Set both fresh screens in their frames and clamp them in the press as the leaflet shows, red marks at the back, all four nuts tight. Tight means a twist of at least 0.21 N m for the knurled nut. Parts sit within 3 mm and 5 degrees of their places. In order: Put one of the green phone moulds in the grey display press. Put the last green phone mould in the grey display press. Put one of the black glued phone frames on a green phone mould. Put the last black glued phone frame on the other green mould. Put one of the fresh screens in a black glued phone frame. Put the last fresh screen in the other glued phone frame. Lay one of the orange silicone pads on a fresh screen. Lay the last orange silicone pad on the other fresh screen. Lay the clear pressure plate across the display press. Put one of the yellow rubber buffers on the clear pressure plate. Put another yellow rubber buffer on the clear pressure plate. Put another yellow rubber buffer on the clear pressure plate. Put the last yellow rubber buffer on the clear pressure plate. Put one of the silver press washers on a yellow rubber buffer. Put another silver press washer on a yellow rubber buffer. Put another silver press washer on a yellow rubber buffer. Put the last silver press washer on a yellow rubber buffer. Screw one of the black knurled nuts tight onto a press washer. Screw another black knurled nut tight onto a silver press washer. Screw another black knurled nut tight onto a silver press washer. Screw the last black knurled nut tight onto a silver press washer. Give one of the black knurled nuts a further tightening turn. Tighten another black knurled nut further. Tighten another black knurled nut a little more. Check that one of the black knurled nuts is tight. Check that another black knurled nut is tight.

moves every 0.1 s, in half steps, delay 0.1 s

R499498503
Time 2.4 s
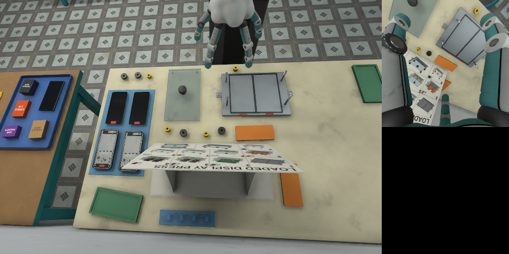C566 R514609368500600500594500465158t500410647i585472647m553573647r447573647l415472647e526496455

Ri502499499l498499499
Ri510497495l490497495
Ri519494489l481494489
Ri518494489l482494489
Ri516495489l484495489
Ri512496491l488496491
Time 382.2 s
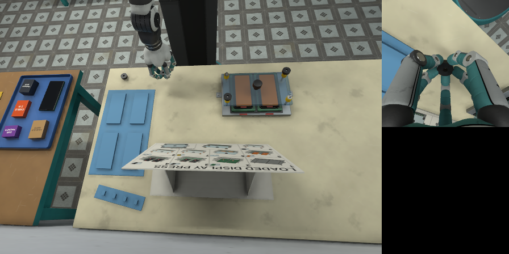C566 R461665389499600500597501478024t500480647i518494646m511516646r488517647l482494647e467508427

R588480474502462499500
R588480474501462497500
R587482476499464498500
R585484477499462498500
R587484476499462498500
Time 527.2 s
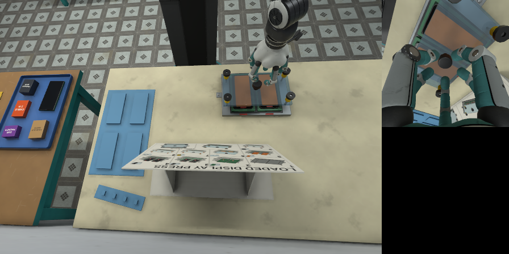C566 R542653369500600501457501410045t500470646i528491646m518525646r482524646l471490646e506514427

R412510463498520501500
R419512466500518500500
R430518471500516500500
R441522475498514501500
R457528482499512503500
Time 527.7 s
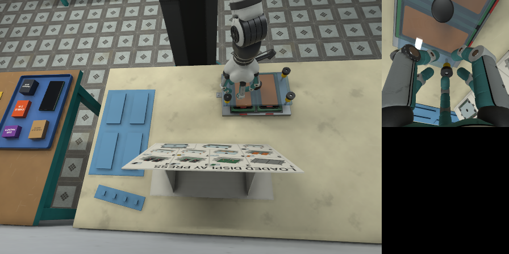C566 R523657360501600501443501418045t500470646i528491646m518525646r482524646l471491646e498516420

R469530489
R484526495500504500500
R493520499
R497510504
hold
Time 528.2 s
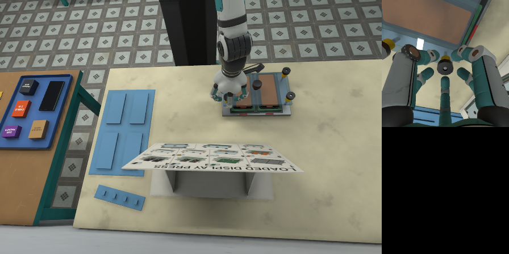C566 R517664358500600501439501421045t500470646i528491646m518525646r482524646l471491646e497520415

R499498503
R498498501
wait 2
Rt500503500i497501500m498498500r502498500l503501500
Rt500506500i494502500m496495500r504495500l506502500
R498496501t500509500i491503500m494492500r506492500l509503500
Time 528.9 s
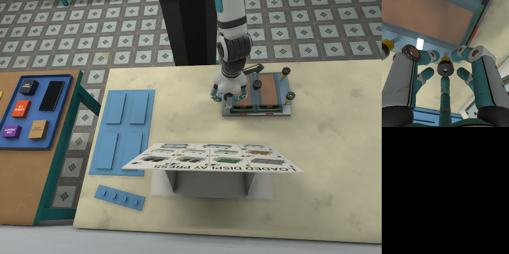C566 R517664358500600501439501421037t500474646i525492646m516522646r484522647l474492647e497520415

Rt500511500i490504500m494491500r507491500l511504500
Rt500503500i497501499m498498499r502497499l503501499
Rt500509495i487504493m492489493r508489493l513504493
Rt500517489i477507484m485480484r514480484l524508484
R498498501t500522485i470510478m481474478r519474478l531510477
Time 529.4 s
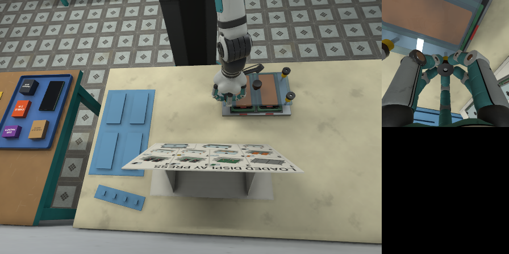C566 R517664358500600501439501421023t500481645i519494645m512516645r488516645l481493646e497520415

R498496501498502501500t500519489i474508483m483478483r516478483l527509482
R498496501498508501500t500514492i480505488m487484488r512483488l520508488
R498496501500518500500l519509488
R498496501500530500500t500515492i478506487m485483487r513482487l521509487
R498496501499550498500t500517490i476508484m483481484r514479484l524509484
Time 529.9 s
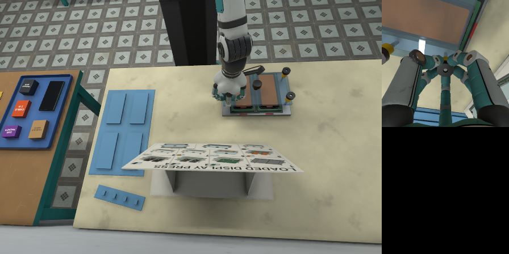C566 R517664358499600501429500429023t500481645i518493645m514514645r490516645l481495645e498520415

R498496501499578498500t500520487i473510481m480479481r514476481l527508481
R497496499500584500500t500521486i472512479m476480479r513473480l528505480
R497496499500560500500i474515480m473482479r510471480l529500481
R496494502500530500500i478518482m473485481r507470481l531496481
R496494502498512501500t500520487i480521482r505469480l532493480
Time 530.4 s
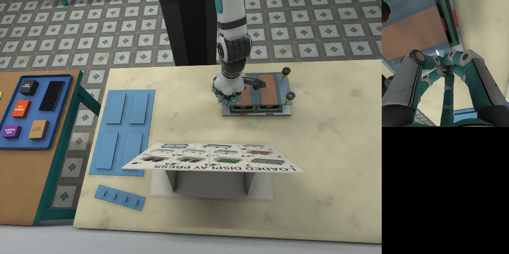C566 R517665358500600501403501477022t500482645i513487644m516510644r497519644l481501644e497520415

Ri481523482m472486481r503468481l532491480
R497494504500502500500i481524482m472487481l533490479
Rt501521487i482525482m471488481r502467480l533489479
Rt501521487i482526482r501466480l534488479
R497494504500516500500t501521487i482527482m471488481l534487479
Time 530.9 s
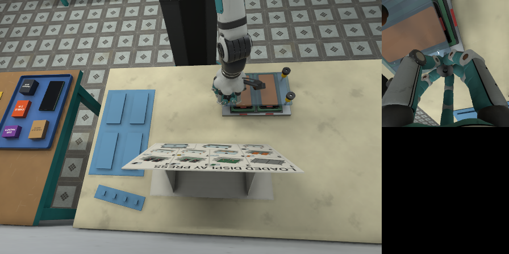C566 R517665358500600501403500477021t500482645i513488644m515511644r496519644l481500645e497520415

R497496504500544500500t501521487i483528482r500465480l534487479
R498496501500556500500t501521487i483529481m471488481r499465479l534488478
R497496504500546500500
R497496504498530501500t501521486i483530481r497463478l535488477
hold
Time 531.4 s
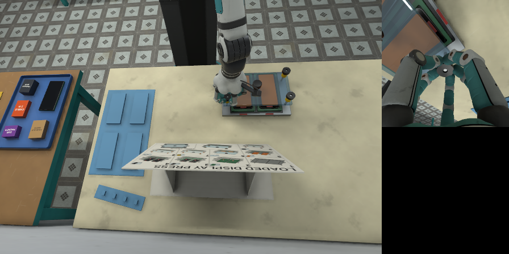C566 R517665358500600501400500509022t500481645i513487644m514512644r498519644l480498645e497520415

Rt501521487m470489481l535486477
Rt501521487
Rt501521487m469489481
Rt501512493i490518491m483491490r502477488l523494488
R496494502t500501499i499502499m498499499r500498499l502499499
R498492501t500499500i501500500m500501500r499500500l499500500
R498492501r498501500
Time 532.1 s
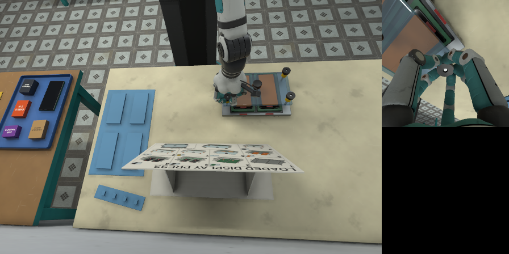C566 R517664358500600501401500512026t500479646i514485644m516512645r499521644l478499646e497520416

R498488501t500500499i501502500m499502500l500498500
R497482504500498500500i501501500r498500500l500498500
R497476504500492500500t500497499i504500499m502504499r497502499l497497499
R499472503500484500500t500491500i511501500m503509500r490505501l493494499
R498476501500466500500t500492501i512503501m502509501r488504502l493494500
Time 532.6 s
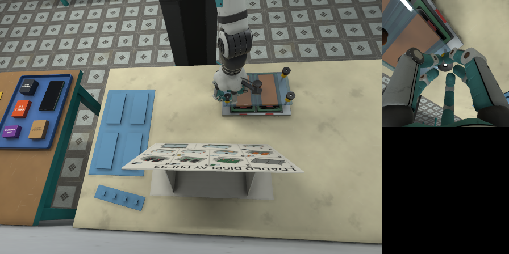C566 R517659358500600500400500506032t500476645i518486644m517516644r494523644l476496645e497517418

R498488501500444500500i510504502m501507502r489502502l495496501
R496496502502428499500t500498502i505503502m500504502r493500502
R499498503502422499500t500499501l500499501
R499498503499422498500i501501501l500499501
R499498503499422498500m500501500r499500500
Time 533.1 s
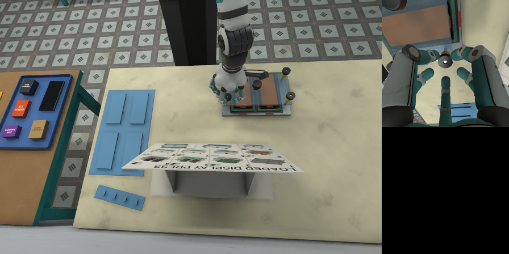C566 R518658358500600501417500444044t500470647i528490647m518524647r483525647l471491646e496517419

R496498502500436500500
R496498502500466500500
hold
hold
R499490512
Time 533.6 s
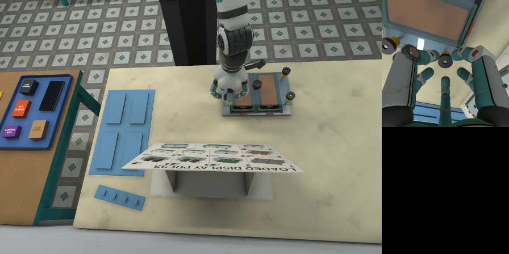C566 R517658358500600501437500422045t500470646i529491647m518525647r482525646l471491647e496517419

R501482527500498500500
R499480546500496500500
R500486564500494500500
R499494575500492500500
R502500580500492500500
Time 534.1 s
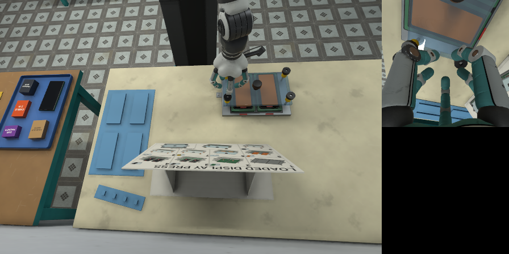C566 R518655371500600500441500419045t500470646i529491647m518525647r482525646l471491647e496510427

R501510574500494500500
R501518561500494500500
R499528541
R498532526500498500500
R498528513
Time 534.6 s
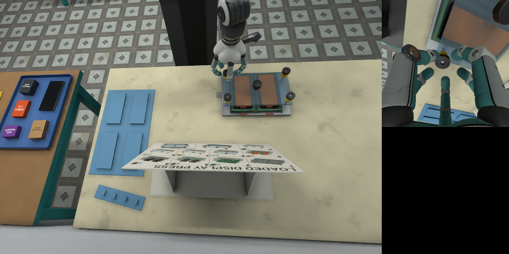C566 R518661385499600500444500417045t500470646i529491647m518525647r482525646l471491647e498509430

R498522505
hold
hold
hold
hold
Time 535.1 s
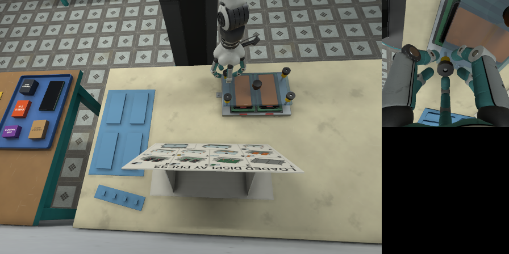C566 R518664385500600500444500417045t500470646i529491647m518525647r482525646l471491647e499511428

Rt500501500i498501500m499499500r501499500l502500500
R498500501t500505500i495502500m497496500r503496500l505502500
Rt500508500i492503500m495493500r505493500l508503500
R496498502t500511500i490503500m494491500r506491500l511503500
Rt500510500m493491500r506491500l511503500
Rt500506498i490503496m494492496r505492496l510503496
Rt500511493i481506489m490486490r510486490l517506489
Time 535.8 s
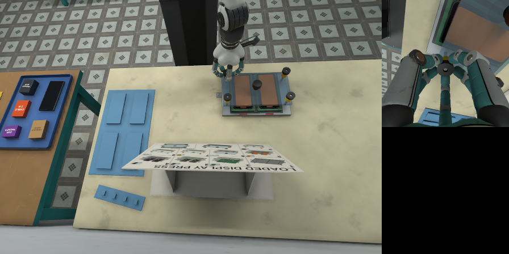C566 R518664385500600500444500417025t500480648i521493648m512517648r488517648l481494648e499511428

R498500501t500516490i476508484m487481485r513482485l522507484
Rm487482486
R498496501500506500500t500515491
R498496501500512500500l521505486
R498496501500524500500
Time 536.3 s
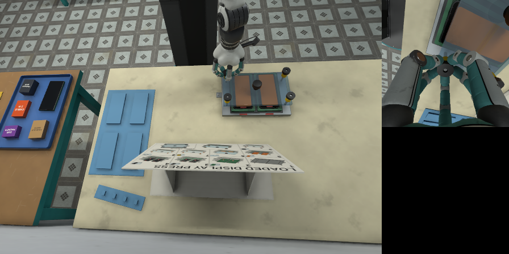C566 R518664385500600500442500419022t500481646i519494646m511515646r488515646l481495646e499511427

R498496501500538500500r513484487
R498496501500564500500
R496496502500586500500
R498496501499572498500t500517490i475510483m484482485r513481486l525503485
R498496501498542501500t500519488i473514480m478483482r511477484l529499483
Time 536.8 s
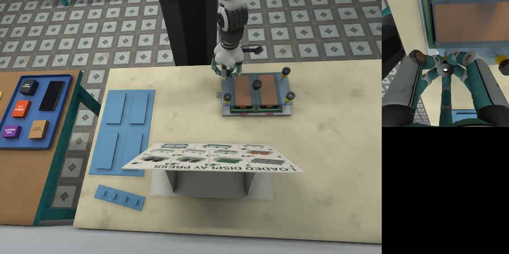C566 R518665385500600501409500460023t500481646i517490646m516512645r493518645l481499645e499511427

R498496501498520501500t500522486i472517477m474482479r509473482l531496480
Ri472518477m472484479r507473482l531494480
Rt500521486i473519477m471484479r506472482l531493480
Ri473520478m471485479r506471482
R497494499500506500500i474520478m470485479r505470482l528502481
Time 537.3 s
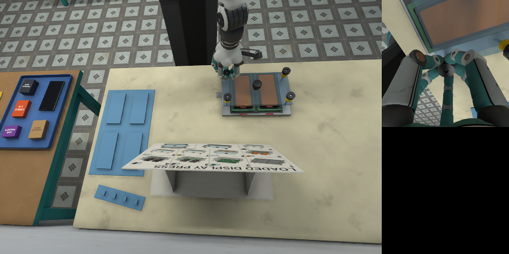C566 R518665385500600500404500471023t500481645i517490645m517511645r495518644l484493645e499511427

R497494499500528500500
R497496499500552500500t501521486i475521478r505469480
R496496502500552500500t501521486i476521479m469486479r504468480l530501479
R496494505500536500500t501520488i479522481m469489480r503467480l533497479
R496494505500520500500t501519487i481523481r501465479l534494478
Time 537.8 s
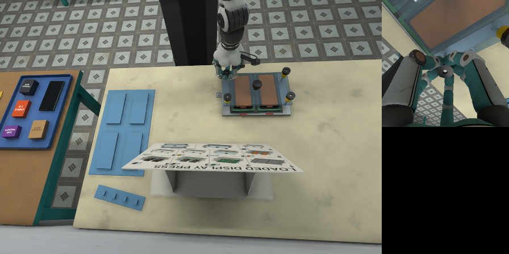C566 R518665385500600501400500503021t500483644i513489644m517508644r496520645l480498645e499511427

Rt501519488i482525481m467492480r499464479l534492478
Rt501519488i482526482m466493480r498463479l535491478
Rt501519488i483526482r498463478l535490478
R496494505498508501500t502519488i483527482m465494480r497462478l536489477
R496496505498530501500t502519488i484528482
R496496505500556500500t502519488l536488477
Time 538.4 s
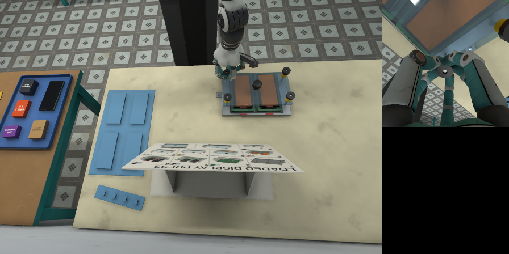C566 R518665385500600500400500508021t500483644i513490644m517508644r496520645l480496646e499511427

R496494505500556500500t502519488r497462478l537488476
R494496510500538500500t502518488i486526483l530507477
R499496519500520500500t500517489i479500485m487480483r512472479l517525484
hold
hold
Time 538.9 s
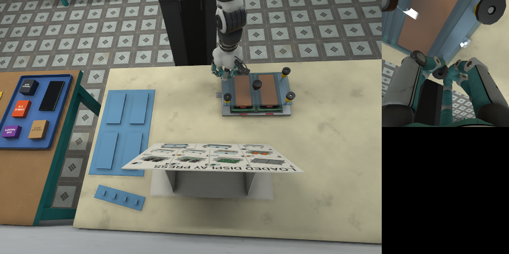C566 R517664383500600499408501540016t500485643i510504640m505512642r495519645l492481641e498511427

Rr511472480
Rt500513492i484502489m490483487r511478485l517519487
Rt500505497i493501496m496493496r503490495l507507496
R501496520t500499500i500501500m499500500r499500500l501500500
R501494520m499500499r498500500l500500499
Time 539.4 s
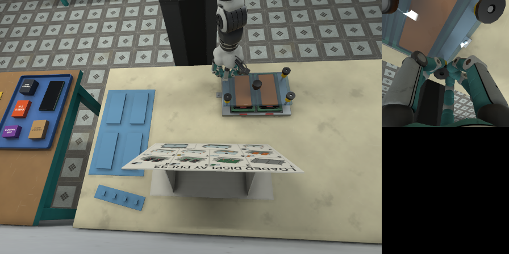C566 R518664383500600499409501541019t500485644i512503642m508513644r497521645l489481643e498511428

R500494518t500500499i499500499m498500499
R500490513503496501500t500501499m497500498r497499500l499500499
R499482512503492501500t500500499i498499498m496500498r496500500l498500500
R498474510502480499500t500495499i504495499m499504498r492503500l493501501
R498470505502466499500t500490500i511492501m504507499r489504501l489502503
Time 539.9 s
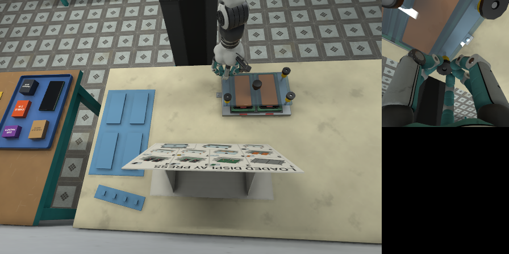C566 R518661385500600500407500537025t500481644i517502643m510517644r494522645l487481642e498508431

R498482501500438500500t500490502i512489503m507508502r490503501l488506503
R497494499500410500500i508492503m507505503r493501501l490506503
R498498501500398500500l493506502
R498498501500396500500t500499501i501498501m502501501l496504501
R499498503500396500500i501499501
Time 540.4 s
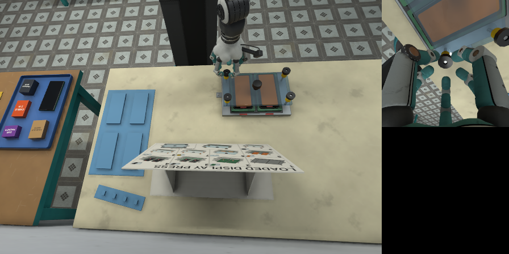C566 R518658385500600500410500457044t500470646i528491646m517524646r483525646l473489646e497507432

R499498503500396500500m501501500
R497498504500424500500l499501500
R496498502500466500500r499500501
hold
hold
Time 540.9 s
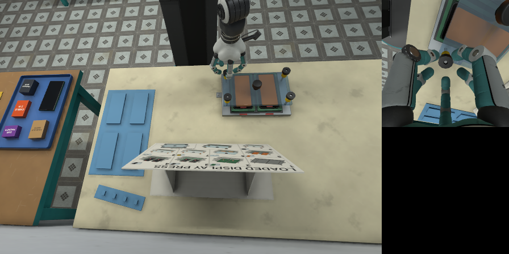C566 R518658385500600500446500416045t500470647i529491646m518525646r482525647l471491646e497507432

R501496502500500500500
R510488497
R519482490500498500500
R537480480500494500500
R554480474500492500500
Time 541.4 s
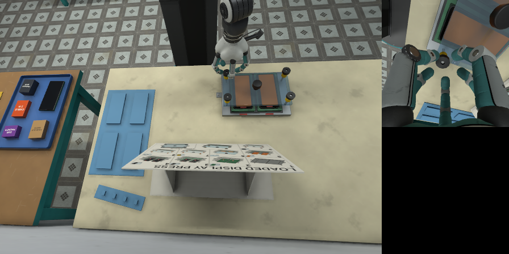C566 R521656383500600500447500415045t500470647i529491646m518525646r482525647l471491646e498507433

R570484465500490500500
R579488458499490498500
R583492456499490498500
R584494458500488500500
R586498457500488500500
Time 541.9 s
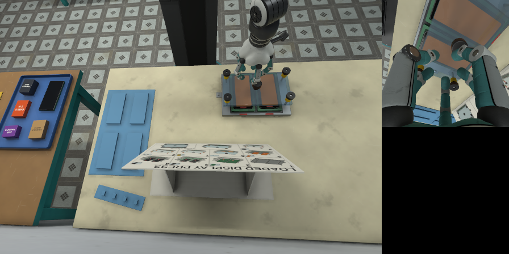C566 R545653371499600500456500410045t500470647i529491646m518525646r482525647l471491646e508514428

R586504457499488498500
R579508458499490498500
R574512461499490498500
R566518467499490498500
R556522473499492498500
